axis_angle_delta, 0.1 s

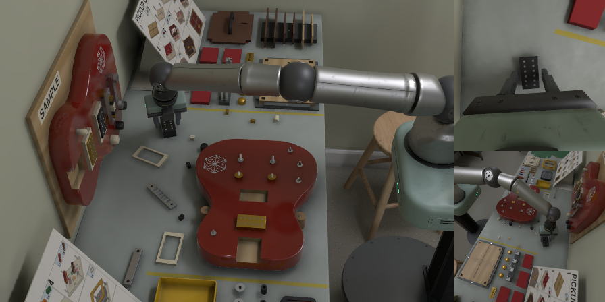R 780 -107 33, 8 -26 -96, -95 -32 1, 50. Base. Camera 457 1173 1207, 8 -70 -70, -100 -10 -2

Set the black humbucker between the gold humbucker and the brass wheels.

position: 0.0 0.0 -0.4
